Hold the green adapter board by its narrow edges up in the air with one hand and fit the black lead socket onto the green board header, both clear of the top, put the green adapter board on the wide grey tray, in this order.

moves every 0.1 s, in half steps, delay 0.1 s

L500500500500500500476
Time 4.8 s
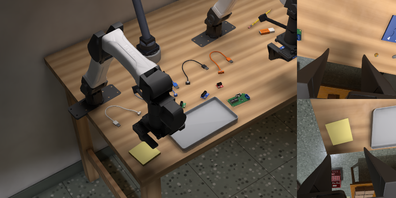C545 R491793508500600502579499561075 L606795598499600500578501562075

L492502491503492500500
L477506477508480496500
L450508453511468493500
L415510424511458489500
L386512409511452486500
L370516406509450482500
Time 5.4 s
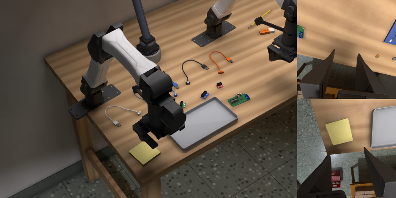C545 R491793508500600502579499561075 L601795594501600502573498568051

L365516413506448479500
L369516418503446480500
L369518421500446477500
L368522425497446478500
L364526434494446478500
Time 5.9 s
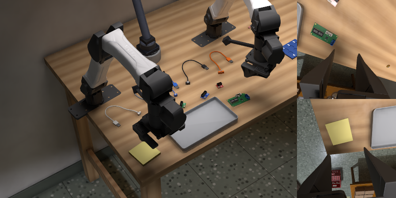C545 R491793508500600502579499561075 L575797577509599505557491581051

L360526442492448478500
L358522448489448479500
L356518451484448478500
L350518451478450480500
L343526454471454485500
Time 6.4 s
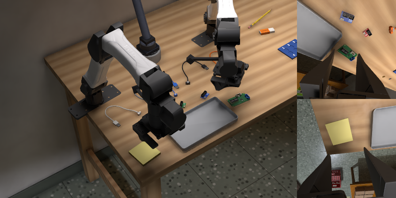C545 R491793508500600502579499561075 L547800567518598502537491592051

L361544467476464489500
L395570482482474491500
L439580493491482493500
L478582506502488491500
L502566504
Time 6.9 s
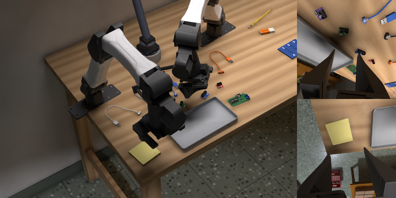C545 R491793508500600502579499561075 L521805563523597493524501597051

L507544498502494494500
hold
hold
L504518498500498497491
L495522493499496502500
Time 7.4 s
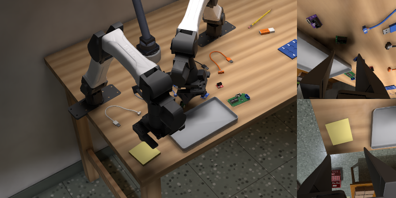C545 R491793508500600502579499561075 L521811564525597495521500598051

L484528488498492506500
L479538481497490508500
L477552477495488509500
L482560481498490506500
L487562490
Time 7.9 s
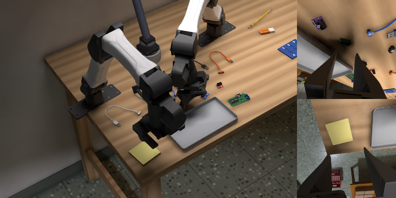C545 R491793508500600502579499561075 L519813562524597493519503598042

L494554498503494502500
L498544503504496501500
hold
hold
L496532505504498501497
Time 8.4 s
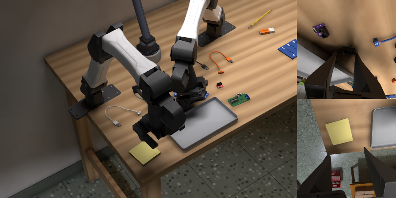C545 R491793508500600502579499561075 L518818561523597493516504599042

hold
L498532509507498501497
hold
L500532510507498501497
hold
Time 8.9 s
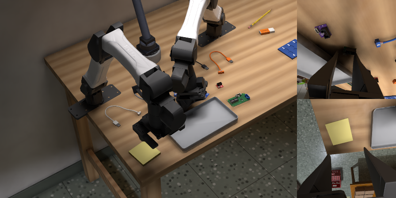C545 R491793508500600502579499561075 L518818560522597491516505599032

L499532512508498499497
hold
L500532513508498499497
L500532513
L500532513508498499497
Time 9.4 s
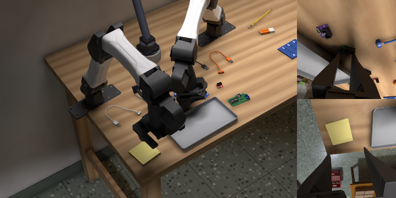C545 R491793508500600502579499561075 L518818560522597491516505599027

hold
L500532513508498499497
hold
R513498500499508492497 L495510509506498502497
R540498501498520476500 L488468503501498506500
R572492505499536456500 L478432476488496519500
R603484514502550436497 L473400433465490541500
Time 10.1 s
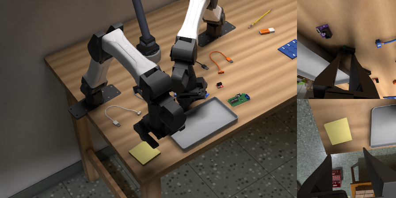C545 R492793508502600502581497559072 L518817560522597492516505599024

R620464522508558422500 L474376393442484561500
R626444527512560413497 L484356371421484575500
R625426532519556408500 L499344368409484581500
R619410540524550407497 L504342381404492580500
R607396548533544406500 L505334405401500575500
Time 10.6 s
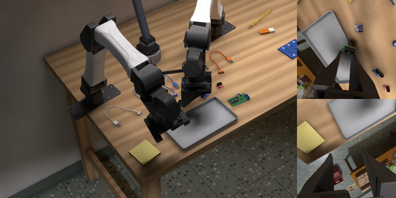C545 R508790513540592501586462533063 L518800546494593463500537593024

R595382557540536407497 L509320433397508570500
R576370565545526406500 L515302468392514563500
R556360577551516408497 L526286503387520557500
R535356591555504411500 L530284539385524547500
R516352609558492413497 L533296574386528538500
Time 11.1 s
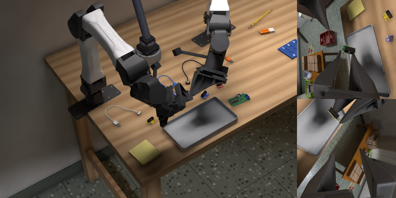C545 R520775525578562507562421504057 L525778540467557425481574565024

R498362623558480423500 L529324596396528526500
R486380631554470431497 L523362604414526516500
R497414617545472449500 L514400592434520510500
R525458591531480466497 L510432571
R545486563521488483500 L505458549
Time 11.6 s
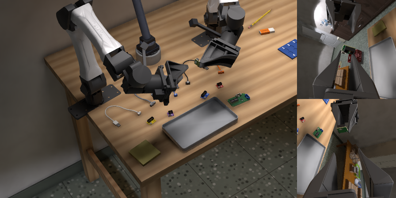C545 R520759545593524527529406481048 L532758555455513412474593527024

R546500539512494491497
R536504518507500498500 L500480520
R522508504504502501497
R513510500503504502500
hold
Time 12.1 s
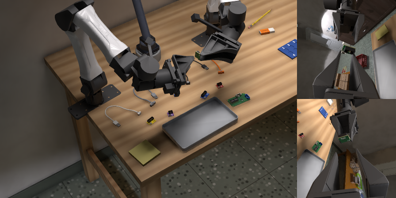C545 R526758553592517534526406477042 L532755559452506413475595521024

hold
R509500505495506493497
R511490511485508483500
R512486527480512474500
R509480540475512467500
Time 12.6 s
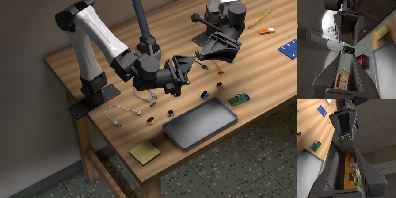C545 R527758554593516532524405478039 L532755559451506413475595520024

R514482544
R523488536487508477500
R527486521492506484500
R525482510496504489500
R520484500
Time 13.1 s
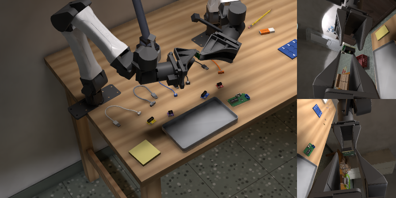C545 R529757561595508530512402487039 L532755559451506413475595520024

R515490497
hold
hold
R510488497498502496495
hold
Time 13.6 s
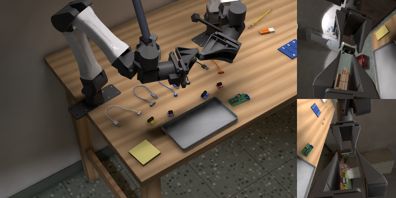C545 R531757562596507529511401487039 L532755559451506413475595520024

R508488499498500496495
hold
R507488498500500497495
hold
R507490498500500497495
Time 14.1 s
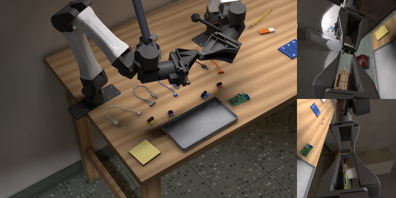C545 R531757562596506529510401488025 L532755559451506413475595520024

hold
R507490498500500497495
R507490498500500497504
hold
hold
L503488510496500502511
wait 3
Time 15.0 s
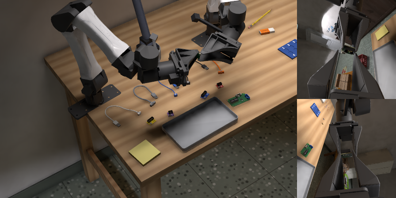C545 R531757562596506529510401488024 L532755559451506413475595520035

L506500518498500499500
L516518535507502495500
L523546551512500481500
L528576562518494461500
L509608553523494434500
L478636531527500410500
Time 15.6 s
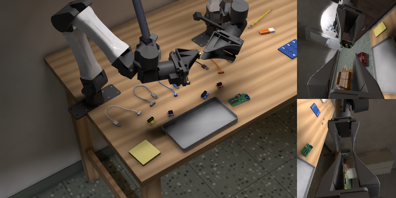C545 R531757562596506529510401488024 L536757563453509412479595521035

L458654515529508391500
L446660517533518383500
L456646527528528380500
L476634540527532381500
L493624555527538381500
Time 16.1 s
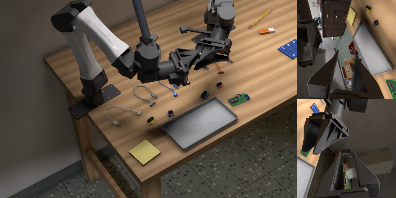C545 R531757562596506529510401488024 L525776568460541418530590531035

L502614565527542384500
L513598571526548386500
L525584573525552387500
L531570570522556390500
L534554564520558396500
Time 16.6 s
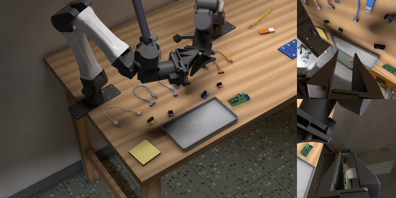C545 R531757562596506529510401488024 L520793577476570433582552524035

L528554555515554410500
L521562542509544431500
L517566531505530451500
L514564524506518469500
L512556520
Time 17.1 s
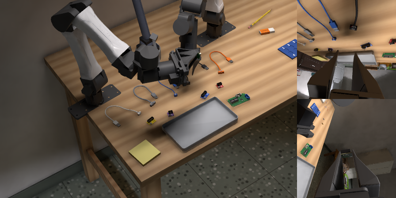C545 R531756562596506529510401488024 L521802586492581442600509499035

L508536509503504490500
hold
hold
hold
L495504493493496502497
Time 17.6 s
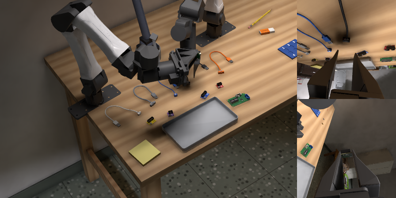C545 R531756562596506529510401488024 L522808589496583445600502496035

L490502490488490509500
L487512490486484512496
L488524496485482513500
L493534499490484510500
L498540503493490505500
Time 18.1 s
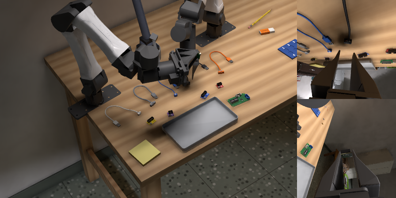C545 R531756562596506529510401488024 L521810588496582443600505500028

L500532500496494502500
L500524497497496500500
L501520498
L501514498
hold
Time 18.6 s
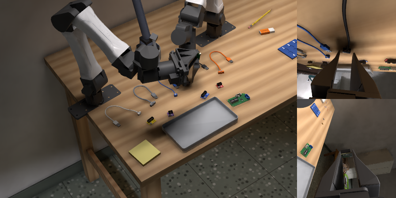C545 R531756562596506529510401488024 L521815589496581441600507503028

hold
L500506500500494497500
L500502500495492496500
L500500500
hold
hold
